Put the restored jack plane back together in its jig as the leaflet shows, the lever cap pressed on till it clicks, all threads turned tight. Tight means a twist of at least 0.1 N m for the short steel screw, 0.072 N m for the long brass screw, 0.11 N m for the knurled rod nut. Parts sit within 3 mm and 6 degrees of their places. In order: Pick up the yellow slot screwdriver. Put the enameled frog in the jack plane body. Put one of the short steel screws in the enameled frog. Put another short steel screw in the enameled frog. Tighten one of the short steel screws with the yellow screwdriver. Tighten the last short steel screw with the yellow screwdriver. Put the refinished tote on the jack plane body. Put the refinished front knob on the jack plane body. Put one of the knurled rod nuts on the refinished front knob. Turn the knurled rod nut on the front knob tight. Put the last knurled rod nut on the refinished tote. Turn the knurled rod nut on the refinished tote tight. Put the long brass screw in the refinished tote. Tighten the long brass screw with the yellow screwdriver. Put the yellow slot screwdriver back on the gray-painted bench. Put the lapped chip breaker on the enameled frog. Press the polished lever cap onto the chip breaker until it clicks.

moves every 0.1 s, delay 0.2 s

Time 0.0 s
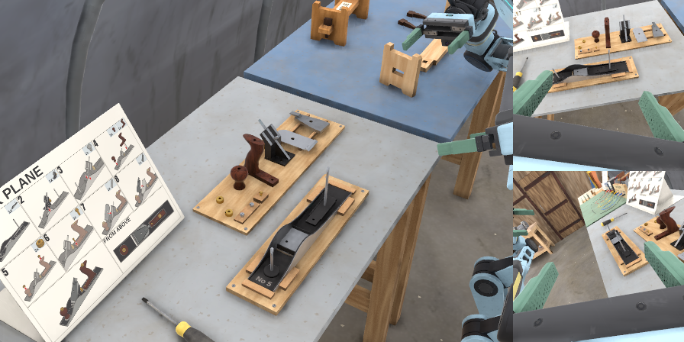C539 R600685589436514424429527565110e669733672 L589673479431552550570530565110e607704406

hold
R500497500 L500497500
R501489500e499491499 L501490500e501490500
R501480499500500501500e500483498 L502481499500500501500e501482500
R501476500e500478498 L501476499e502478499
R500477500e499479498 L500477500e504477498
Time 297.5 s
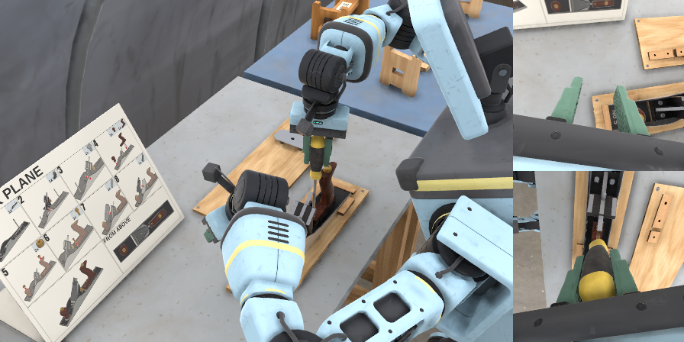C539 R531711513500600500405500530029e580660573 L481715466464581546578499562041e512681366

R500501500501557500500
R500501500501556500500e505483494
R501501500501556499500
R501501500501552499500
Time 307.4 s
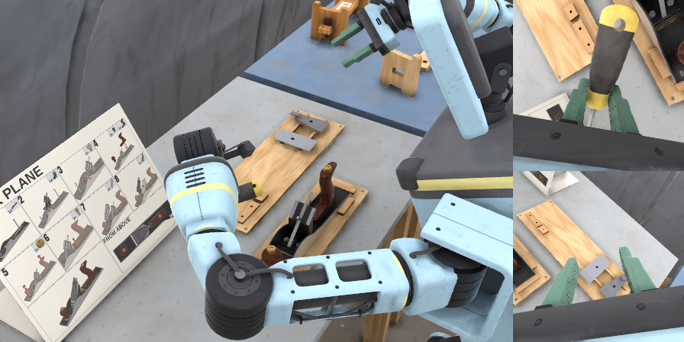C539 R549687585420560499472465589052e661682607 L480725494514591538521535409025e493684402

R527508529484533495500 L482523452492522512500
R527509529485531495500 L485522451492522510500
R525508526487527495500 L487520450492523509500
R520506520490520496500 L488519449491523508500
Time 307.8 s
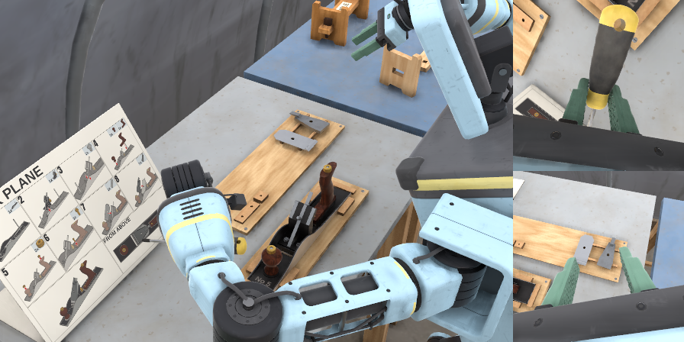C539 R560690598430568521519489598052e667682605 L472736473507597524483525405025e497686390

R512504513494512498500 L490518449490523506500
R505502505498505499500 L492515451490522505500
R501501501 L494513457491519504500
L496509469494513502500
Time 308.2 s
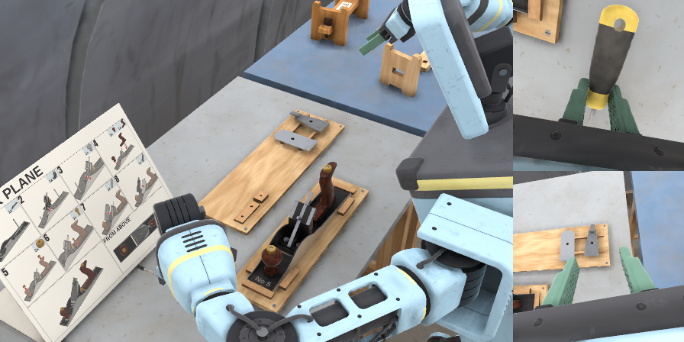C539 R567693606440574529543500590052e670682605 L467744450502600509449509414025e502689379

L498505482496508501500
L499502493
L500500499
hold
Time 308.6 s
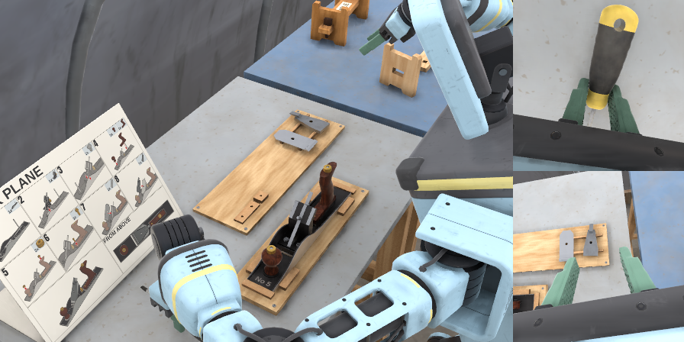C539 R567693605440574529543499590052e670682605 L466748438500600500434500425025e506689373

hold
L500506501
L499513501e498500503
L499517501
L499515502
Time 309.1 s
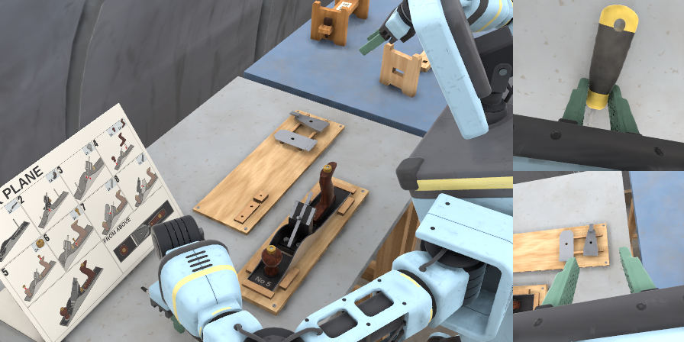C539 R567693605440574529543499590052e670682605 L466748438500600500434500425025e506690373

L500513501
L500509500
L500505500
hold
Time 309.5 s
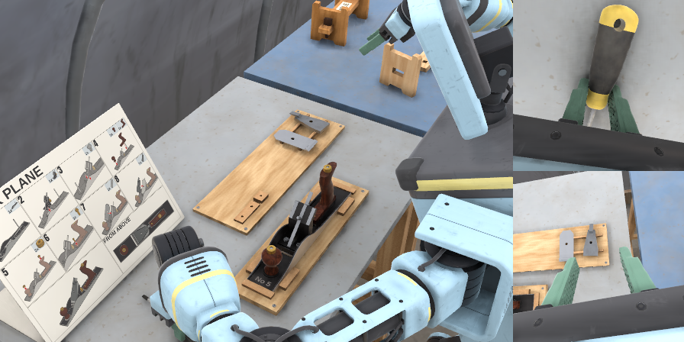C539 R567693605440574529543499590052e670683605 L466755438500600500434500425025e505691374

hold
hold
L500500500
L500502500
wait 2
L500500500
hold
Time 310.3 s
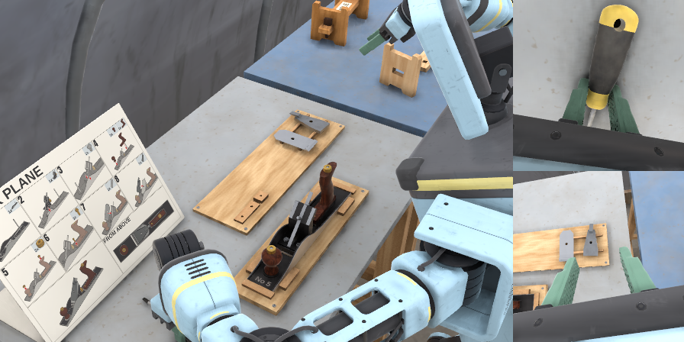C539 R567693606440574529543499590052e670683605 L466757438500600499434500425025e505691374

hold
hold
L500500500500500500520
hold
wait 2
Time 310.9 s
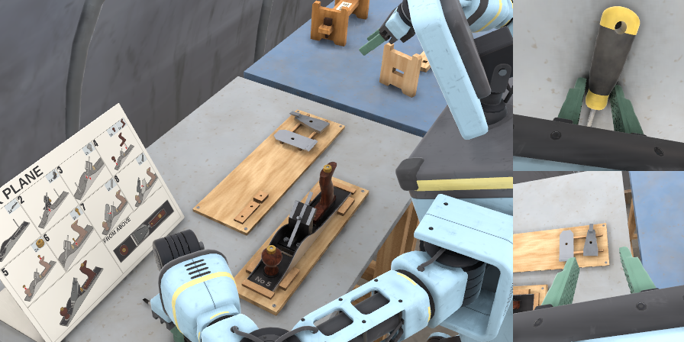C539 R567693606440574529543499590052e670683605 L466757438500600500434500425039e505691374

L500497500
L500490500
L500480501501498500500
L500467505501492500500
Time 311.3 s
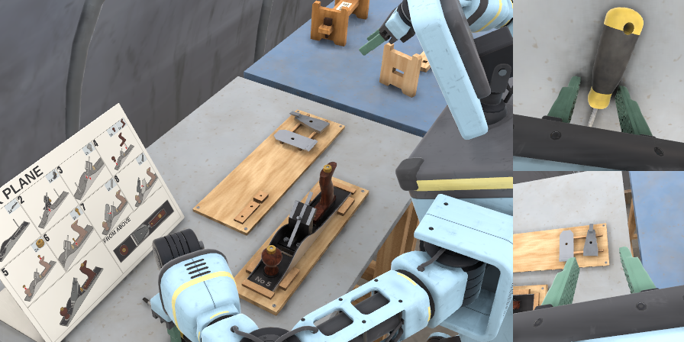C539 R567693606440574529543499590052e670683605 L466756438500600500434500425045e505691374

L502462510500482500500
L504469519500468500500
L505479526500458499500
L505485527500455498500e489493520
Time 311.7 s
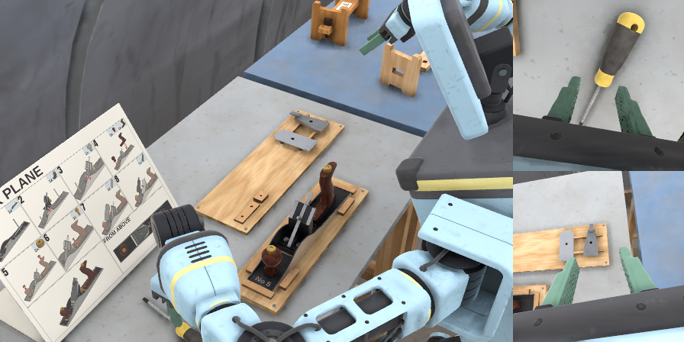C539 R567693605440574529543499590052e670683605 L466742442500600501451501413045e505688374

L506487527500454499500e490492520
L507488526500454499500e492494517
L508488526500454499500e492494519
L509488526500453499500e493493518
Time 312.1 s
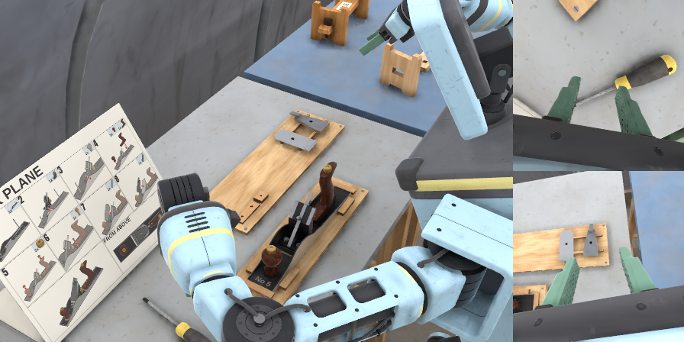C539 R567693605440574529543499590052e670683605 L469735454501600502517502402045e500685382

L509487526500453499500
L510488524500454499500
L510487523499454499500
L511487523499454499500
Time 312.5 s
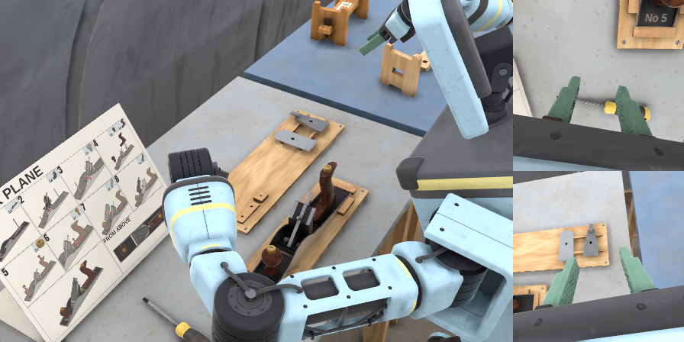C539 R567693606440574529543499590052e670682605 L472729465502600503578501437045e497682391

L511487523499454499500e496489519
L512488522499454499500
L513488521499454500503
L514488521499454500500
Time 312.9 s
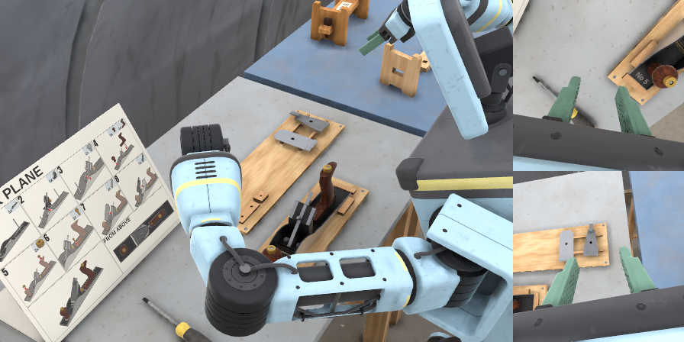C539 R567693606440574529543499590052e670682605 L477724476502600503600498501045e494679399

L514488520499454500506
L514488520499453500500e499487520
L514488519499454500509e501485520
L514488518499455500500e501487520
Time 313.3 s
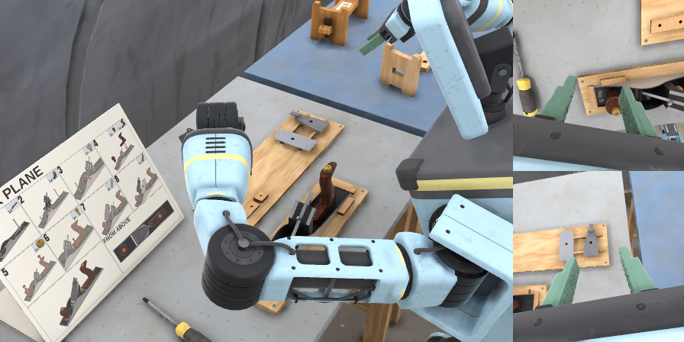C539 R567693605440574529543499590052e670682605 L483718485501600502575498566055e493675408

L513491515498460500504e502488516
L510493511499470501500e502490512
L507496507499481501500
L503497503500492500500
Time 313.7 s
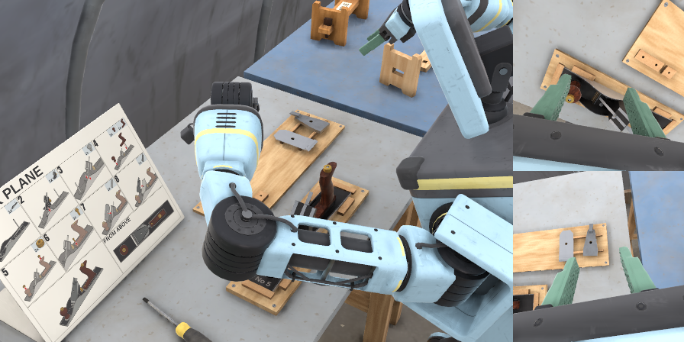C539 R567693606440575529543499590052e670682605 L489714493500600500522500598068e494669416

hold
hold
L500500500500500500500
hold
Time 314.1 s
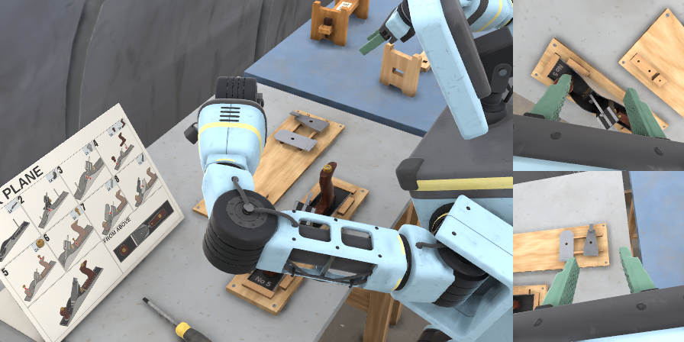C539 R567693605440574529543499590052e670682605 L490713494500600500510500599068e494668418

hold
B500499498
B502495490
B504488477
B505481463
B507475452
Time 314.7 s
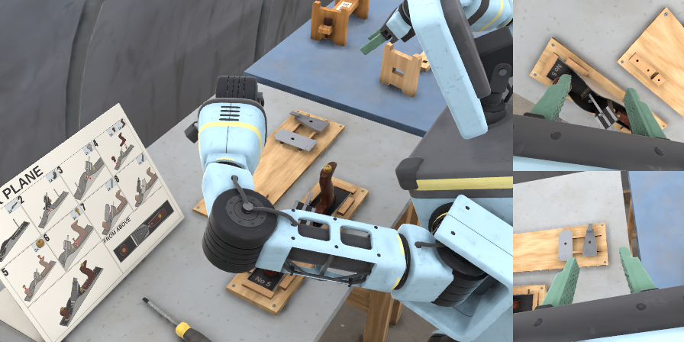C539 R569693606440574530544499590052e672682605 L490713496500600500511500599068e494668420

B508470444
B508468439
B508467437
B508467438
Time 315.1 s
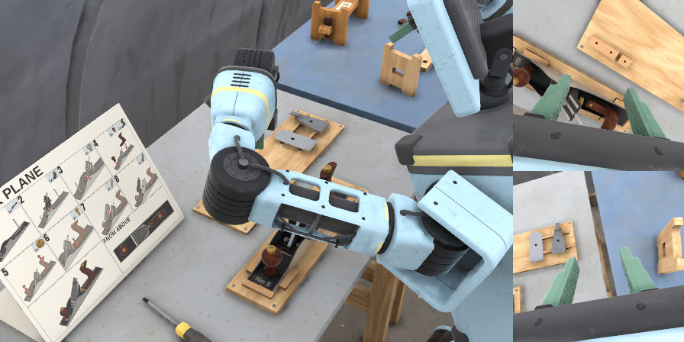C539 R593693623445574538557499582052e694682607 L500713524500600500525500597068e492668449

B508469441
B507473447
B506479458
B504485470
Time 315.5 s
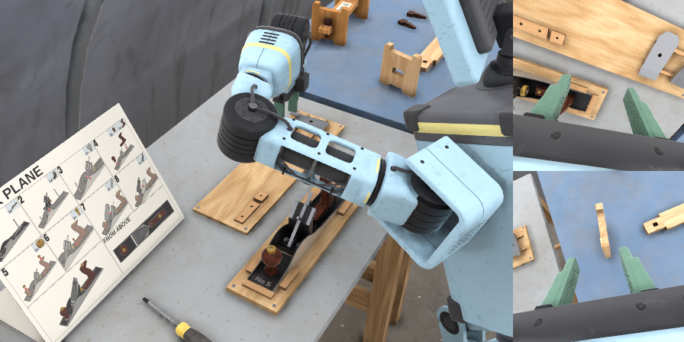C539 R629693640453574548571499570052e725682604 L519713561500600500543500590068e497668488

B502491483
hold
hold
hold
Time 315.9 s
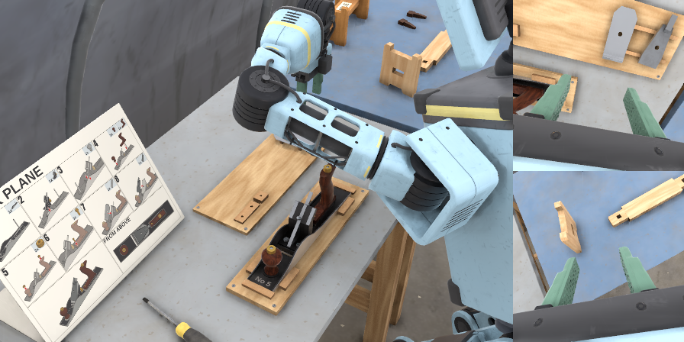C539 R649693646458574552578500563052e741683601 L531713577500600500552500586068e502668507

hold
hold
L499506503
L496513506
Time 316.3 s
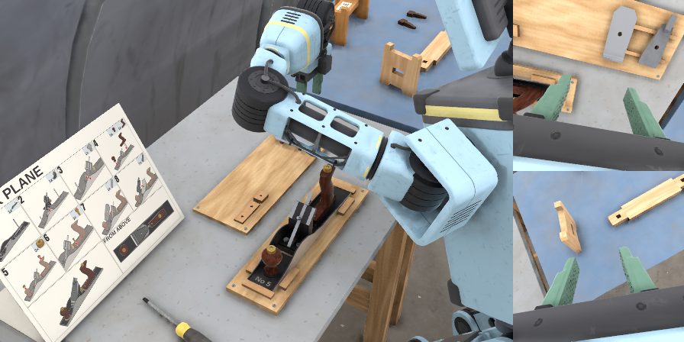C539 R648693645458574552578499563052e741682601 L531713577500600500551500586068e502668507

L493523510
L491531514
L490537517
L489540519
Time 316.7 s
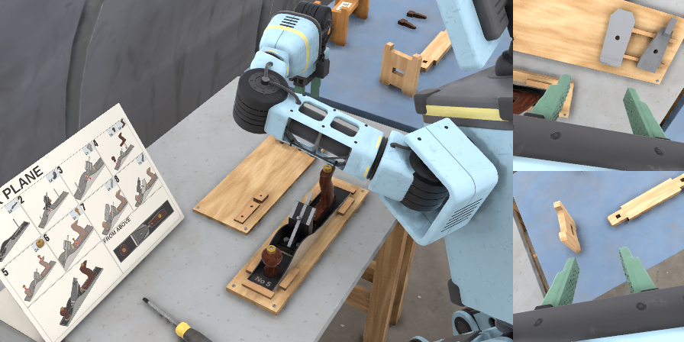C539 R648693645458574552578499563052e741682601 L529718580500600500552500586068e502671508

L489539518501500500500
L490534516
L493524512
L496516507
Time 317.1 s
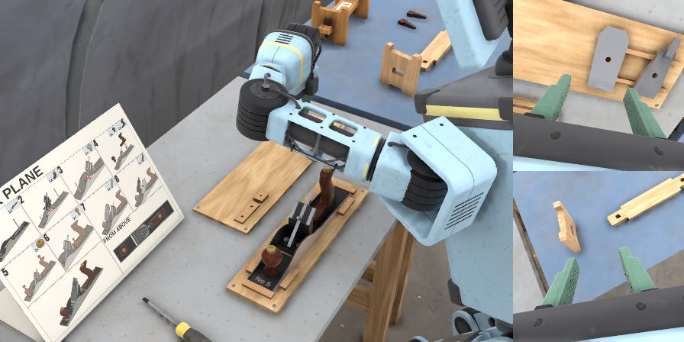C539 R648693645458574552578499563052e741682601 L524736587500600500551500586068e503679514

L498508503
hold
hold
L500500500500500499500
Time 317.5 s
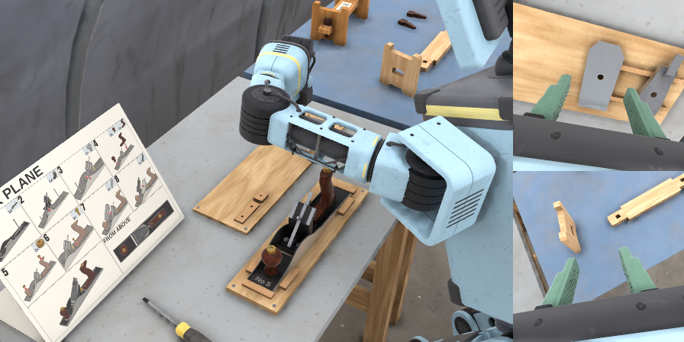C539 R648693645458574552578499563052e741682601 L522743591500600500551500586068e504683516

hold
hold
L503506500
L505512500500501500500
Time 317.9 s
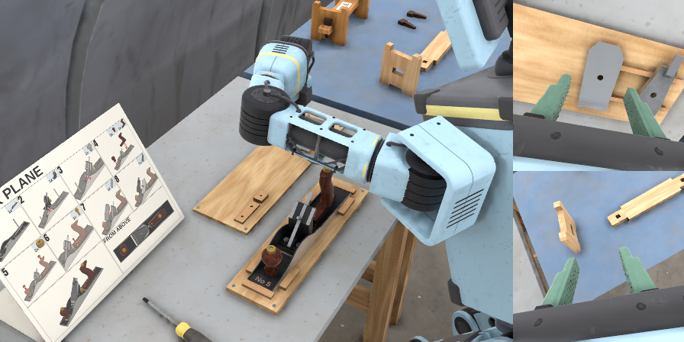C539 R648693645458574552578499563052e741682601 L522743591501600500551499586068e504683516

L504516500
L502517500e501504502
L501516500
L500513500
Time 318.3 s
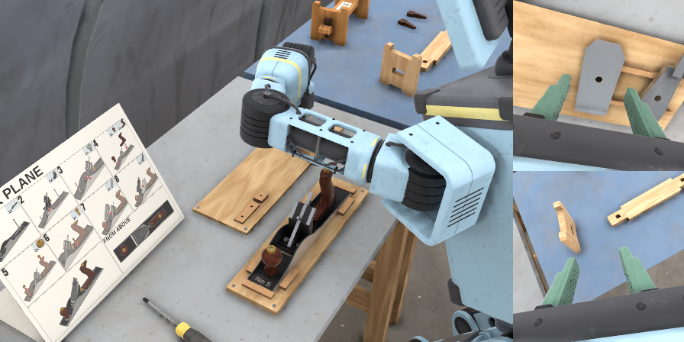C539 R648693645458574552578499563052e741682601 L523749591500600500552500585068e505686517

L500508500
hold
hold
L500500500501500500460
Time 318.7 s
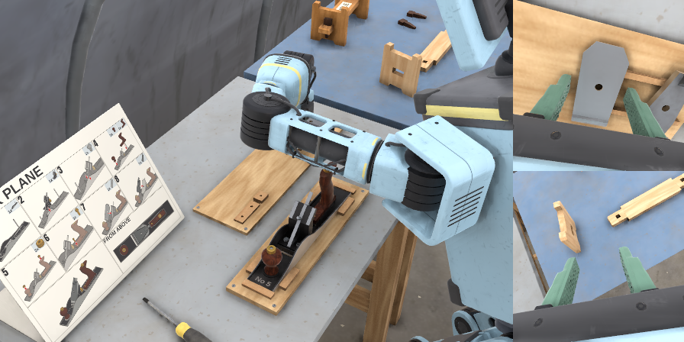C539 R648693645458574552578499563052e741682601 L523753591500600500552499585068e505687517

L500500500501500500460
L500500500500500500460
L500500500500500500460
L500500500500500500490
L500500500500500500490
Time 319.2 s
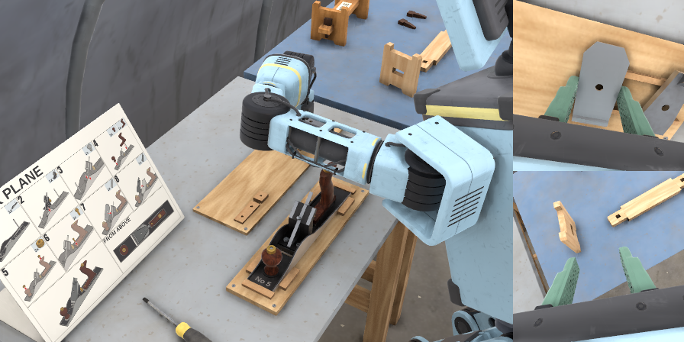C539 R648693645458574552578499563052e741682601 L523753591500600501552499585050e505687517

L500500500500500500490
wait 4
L499500500
hold
hold
hold
L500492500
L499483499
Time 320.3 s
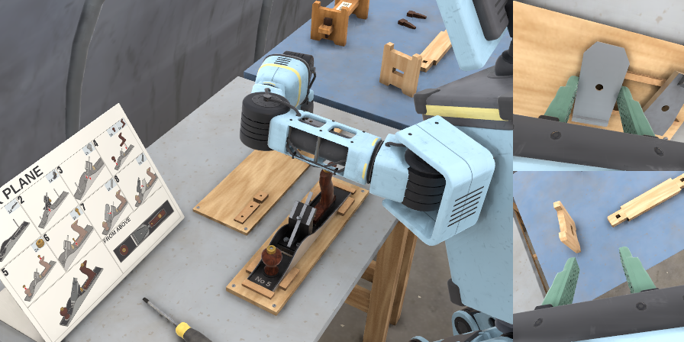C539 R648693645458574552578499563052e741682601 L523753591500600501552499585050e505687517

L498472494501503501500
L497466487503507501500
L494468474507513501500
L491476462511519502500
